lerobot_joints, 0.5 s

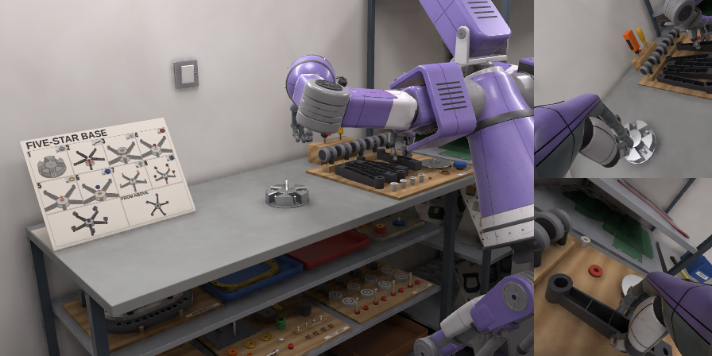R joints 128 12 -120 73 -93 96 -33, 577 -131 55, 0 1 -100, 3 -100 -1, 24, tips 15 28 124, 23 67 125, 7 68 125, -10 41 61. L joints 92 107 -48 133 95 -61 19, 380 338 222, 0 0 -100, -97 24 0, 0, tips 14 -47 121, 23 -51 124, 4 -48 124, -13 -51 122. Torso joints 388. Base. Camera -987 1086 582, 87 -39 -29, -42 -91 -4
{"right_j1.pos": 128.1, "right_j2.pos": 11.6, "right_j3.pos": -120.5, "right_j4.pos": 72.8, "right_j5.pos": -93.0, "right_j6.pos": 96.1, "right_j7.pos": -33.1, "right_grip.pos": 25, "right_thumb_x.pos": 15.2, "right_thumb_y.pos": 28.2, "right_thumb_z.pos": 123.9, "right_index_x.pos": 23.5, "right_index_y.pos": 67.1, "right_index_z.pos": 124.8, "right_middle_x.pos": 6.8, "right_middle_y.pos": 68.1, "right_middle_z.pos": 125.0, "right_ring_x.pos": -9.9, "right_ring_y.pos": 40.6, "right_ring_z.pos": 61.4, "left_j1.pos": 92.4, "left_j2.pos": 106.5, "left_j3.pos": -47.9, "left_j4.pos": 133.3, "left_j5.pos": 95.0, "left_j6.pos": -61.0, "left_j7.pos": 19.1, "left_grip.pos": 0, "left_thumb_x.pos": 14.4, "left_thumb_y.pos": -47.1, "left_thumb_z.pos": 121.3, "left_index_x.pos": 22.8, "left_index_y.pos": -50.8, "left_index_z.pos": 124.4, "left_middle_x.pos": 3.7, "left_middle_y.pos": -48.0, "left_middle_z.pos": 124.3, "left_ring_x.pos": -13.0, "left_ring_y.pos": -51.1, "left_ring_z.pos": 121.7, "t1.pos": 387.6, "forward.pos": 0.0, "left.pos": 0.0, "turn_left.pos": 0.0}

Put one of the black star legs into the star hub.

{"right_j1.pos": 138.3, "right_j2.pos": 18.9, "right_j3.pos": -118.7, "right_j4.pos": 90.6, "right_j5.pos": -98.8, "right_j6.pos": 93.3, "right_j7.pos": -44.9, "right_grip.pos": 10, "right_thumb_x.pos": 18.0, "right_thumb_y.pos": 56.7, "right_thumb_z.pos": 112.9, "right_index_x.pos": 21.6, "right_index_y.pos": 52.5, "right_index_z.pos": 120.0, "right_middle_x.pos": 5.6, "right_middle_y.pos": 53.4, "right_middle_z.pos": 118.8, "right_ring_x.pos": -9.9, "right_ring_y.pos": 41.7, "right_ring_z.pos": 56.6, "left_j1.pos": 92.3, "left_j2.pos": 106.5, "left_j3.pos": -47.9, "left_j4.pos": 133.3, "left_j5.pos": 94.9, "left_j6.pos": -61.0, "left_j7.pos": 19.1, "left_grip.pos": 0, "left_thumb_x.pos": 14.2, "left_thumb_y.pos": -41.9, "left_thumb_z.pos": 123.0, "left_index_x.pos": 21.9, "left_index_y.pos": -52.6, "left_index_z.pos": 125.9, "left_middle_x.pos": 3.2, "left_middle_y.pos": -50.1, "left_middle_z.pos": 125.2, "left_ring_x.pos": -13.0, "left_ring_y.pos": -51.0, "left_ring_z.pos": 121.7, "t1.pos": 387.7, "forward.pos": 0.0, "left.pos": 0.0, "turn_left.pos": 0.0}
